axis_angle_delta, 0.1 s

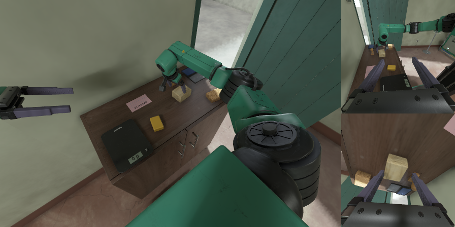R 531 -409 884, 12 -39 -91, 95 31 -1, 80. L 484 27 1130, -27 -91 -30, -95 22 20, 80. Camera 113 -45 1414, 47 -36 -81, -61 -80 0

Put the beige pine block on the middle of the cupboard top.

right position: -0.1 -0.2 0.0; rotation: 0.01 0.01 -1.00 4.8
left position: 0.0 0.0 0.0; rotation: -0.41 -0.91 -0.06 0.1
